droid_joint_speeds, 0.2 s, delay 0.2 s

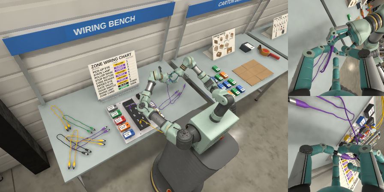R joints 61 35 -35 77 -130 122 81, 573 -196 148, 0 64 -77, 0 77 64, 13, tips 0 -14 131, 13 7 131, -13 7 131. L joints 75 9 -61 73 -104 74 -56, 574 -155 209, 1 -82 -57, 0 -57 82, 34, tips 0 25 147, 22 -13 147, -21 -13 146. Torso joints 373. Base. Camera -163 764 1332, 48 -42 -77, -58 -81 9

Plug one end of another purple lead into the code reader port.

[0.00, 0.00, 0.00, 0.00, 0.00, 0.00, 0.00, 1.00, 0.000, 0.000, 0.000, 0.000, 0.000, 0.000, 0.000, 0.000, 0.000, -0.08, -0.03, -0.02, -0.02, -0.03, -0.09, 0.01, 0.76, 0.000, 0.000, 0.000, 0.000, 0.000, 0.000, 0.000, 0.000, 0.000, 0.000, 0.000, 0.000, 0.00]
